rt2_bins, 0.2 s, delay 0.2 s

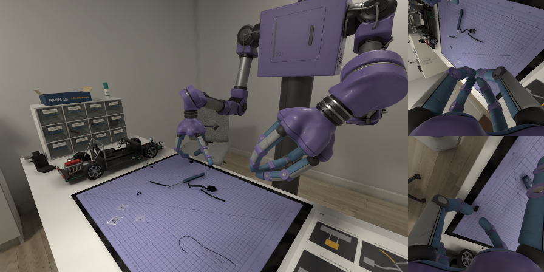R 515 -277 36, 6 2 -100, 96 -26 6, 26, tips 0 -23 163, 146 0 157, 0 23 163, -146 0 158. L 680 119 171, 21 -64 -74, -83 28 -47, 8, tips 0 14 179, 13 0 179, 0 -14 178, -13 0 179. Camera 1080 288 390, -72 -62 -31, -65 76 -3

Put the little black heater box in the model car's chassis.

0 127 128 124 127 135 152 220 128 128 128 128 128 128 128 128 128 128 128 128 128 128 128 128 128 128 244 128 128 128 128 128 128 128 128 128 128 128 128
